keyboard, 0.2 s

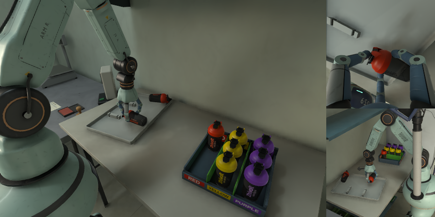R -189 455 722, -9 99 4, 86 10 -50, 56, tips 0 -35 146, 32 18 146, -32 18 146. Base. Camera 516, -3 51 86, 100 5 0

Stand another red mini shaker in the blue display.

> d11 r26 s18 k4 e3 j7 x15
